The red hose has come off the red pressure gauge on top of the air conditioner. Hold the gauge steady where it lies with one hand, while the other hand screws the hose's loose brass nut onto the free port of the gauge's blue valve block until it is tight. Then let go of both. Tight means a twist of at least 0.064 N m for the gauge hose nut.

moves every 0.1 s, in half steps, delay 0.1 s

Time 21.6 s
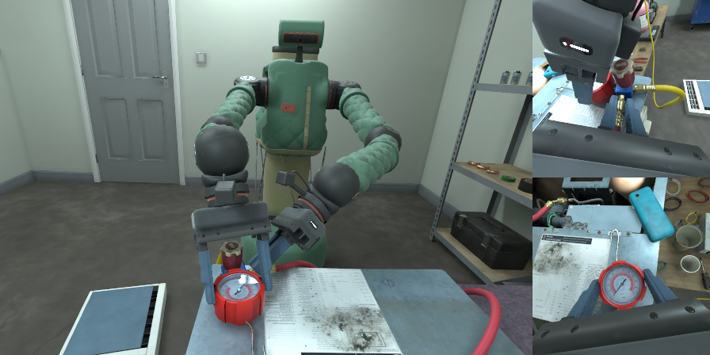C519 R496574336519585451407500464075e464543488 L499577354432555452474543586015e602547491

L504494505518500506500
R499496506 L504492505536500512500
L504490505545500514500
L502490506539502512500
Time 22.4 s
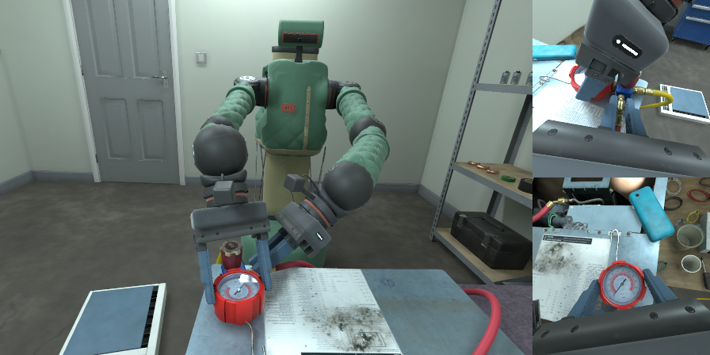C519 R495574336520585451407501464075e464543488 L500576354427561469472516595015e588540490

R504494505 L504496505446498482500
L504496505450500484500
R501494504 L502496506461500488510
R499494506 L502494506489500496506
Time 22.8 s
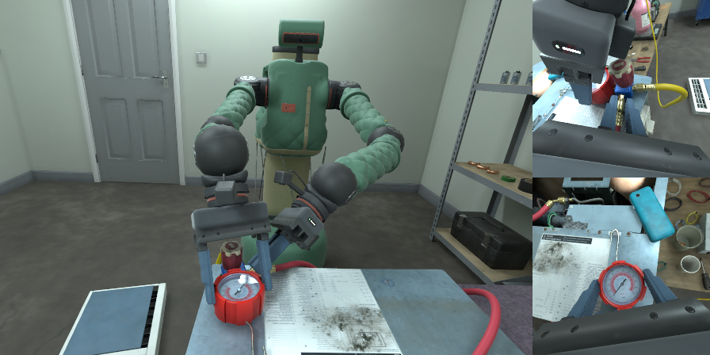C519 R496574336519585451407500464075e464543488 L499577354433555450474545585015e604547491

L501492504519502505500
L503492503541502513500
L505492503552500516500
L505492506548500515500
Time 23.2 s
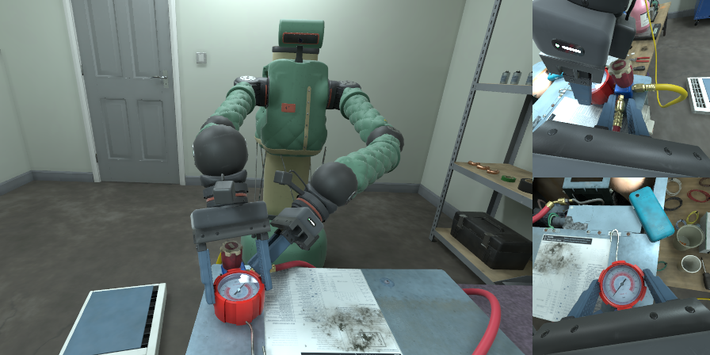C519 R495574336520585451407501464075e464543488 L500576354432556454474540588021e601545490

L503494510536500512500
R502496506 L502494512518500506500
hold
L506494511
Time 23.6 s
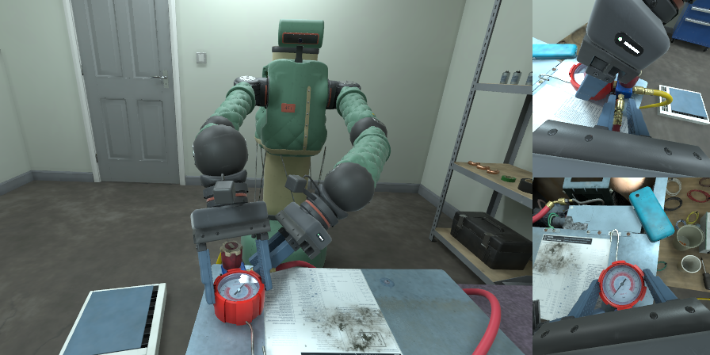C519 R495574336520585451407501464075e464543488 L500576354426561471472512595021e587539490

L506494511
hold
hold
hold
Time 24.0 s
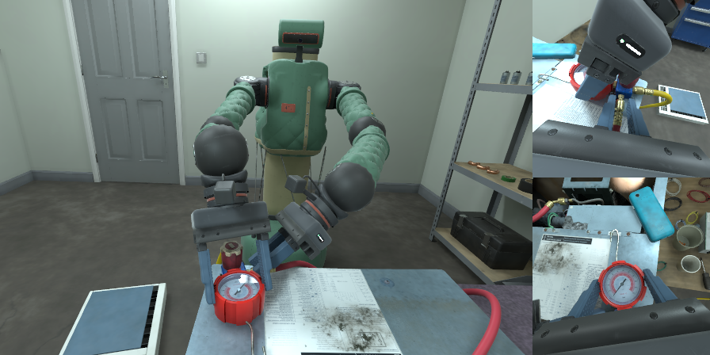C519 R495574336520585451407501464075e464543488 L500576354426561471472512595021e586539490

L503492510
hold
L503492510500500500500
L506492511
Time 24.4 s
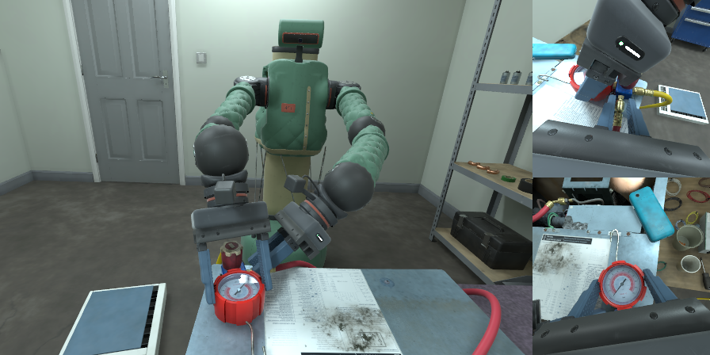C519 R496574336519585451407501464075e464543488 L499576354426561471472512595021e586539490

hold
L509492508496498498479
L506492508488498495500
L506494508478498492500
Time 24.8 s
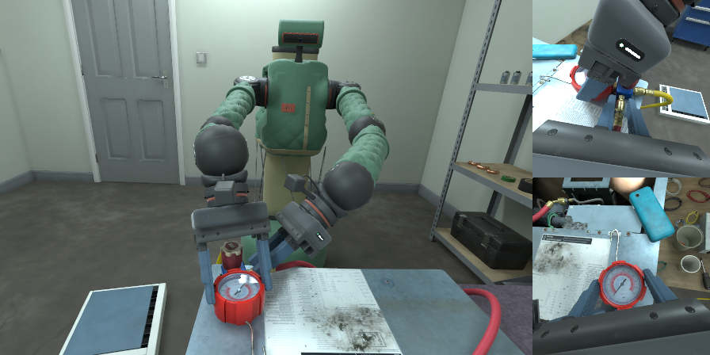C519 R496574336519585451407501464075e464543488 L500576354427561470472513595021e586538490

L507496505463498489500
L504498505448498484500
L504498505449498482500
L504498505461500488510
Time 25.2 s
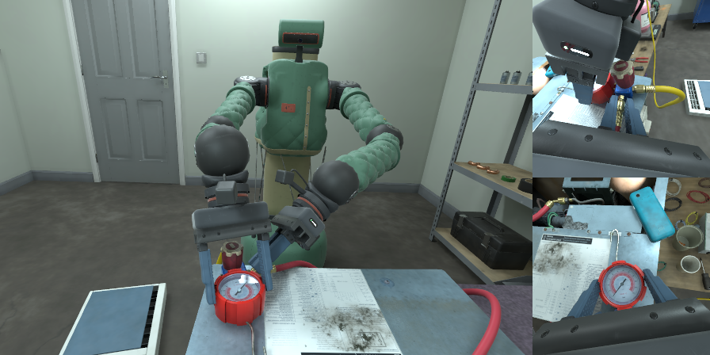C519 R496574336519585451407500464075e464543488 L500576354433555450473545585015e602545490

L504496505492502496506
R499494506 L504494505519500505500
L504492502541500513500
L504490502554500518500
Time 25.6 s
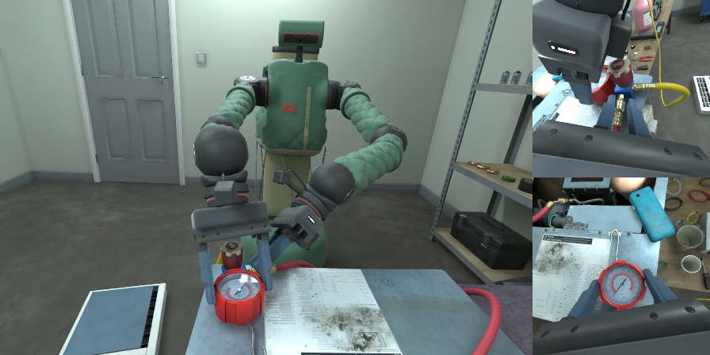C519 R496574336520585451407501464075e464543488 L500576354433555450473545585021e605546490

L502494506548500515500
L502496509532502510479
L504492507508500504500
L504494507485498494500
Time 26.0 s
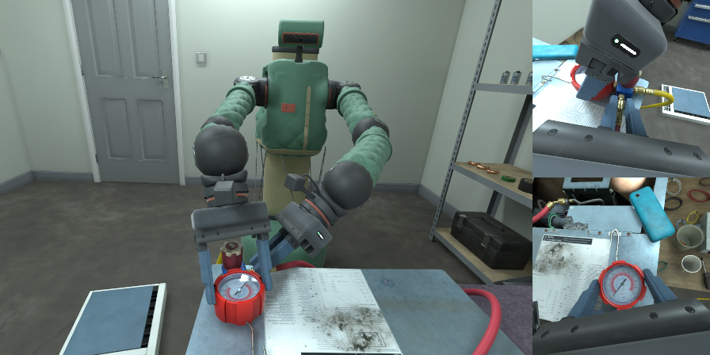C519 R496574335520585451407501464075e464543488 L500576354427561469471514595015e589539490

L507496505463498486500
R502496506 L504496505448500484500
L504496505448500484500
L504496505460500486510
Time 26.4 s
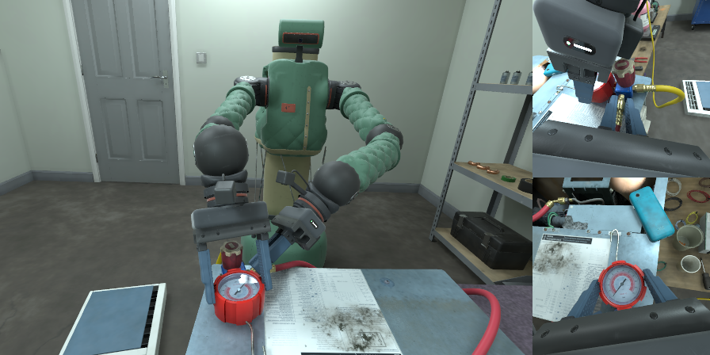C519 R495574336520585451407501464075e464543488 L500576354432557454472539588015e602544490

R501494504 L501494504485500494506
L503492503514500504500
R499496506 L503492503539500512500
L503492503552500516500
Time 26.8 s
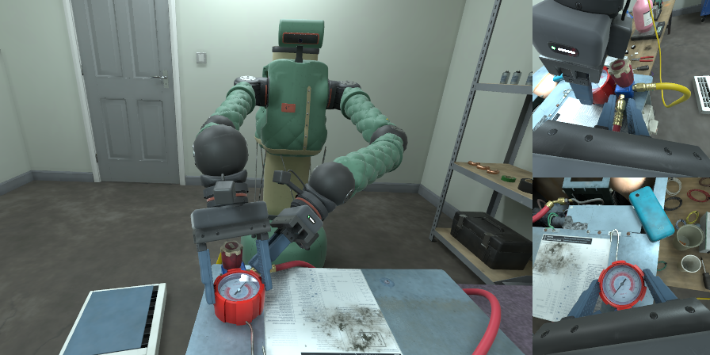C519 R495574336520585451407501464075e464543488 L500576354434555449473546585021e606545490

L502494506550502516500
L504494507536502512479
L505494509513500503500
R502496506 L504494507486498496500
